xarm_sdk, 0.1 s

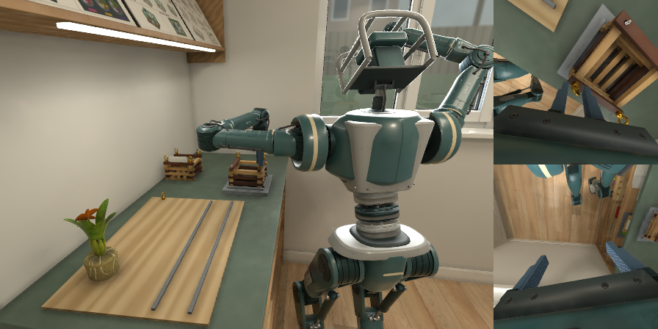R 302 -183 458, 0 0 -100, 0 100 0, 110. L 378 309 149, 0 1 -100, 100 10 0, 27. Base. Camera -757 493 550, 94 -10 -34, -12 -99 -2
right.set_servo_cartesian([301.8, -182.6, 457.6, -180.0, 0.0, -180.0])
right.set_gripper_position(850)
left.set_servo_cartesian([378.2, 309.1, 149.2, 179.7, -0.5, 95.6])
left.set_gripper_position(209)
base.move(0.0, 0.0, 0.0)

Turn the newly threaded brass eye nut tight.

right.set_servo_cartesian([301.7, -182.6, 457.5, -180.0, 0.0, -180.0])
left.set_servo_cartesian([377.8, 309.0, 149.0, 179.6, -0.2, 117.6])
left.set_gripper_position(47)
base.move(0.2, 0.0, 0.0)
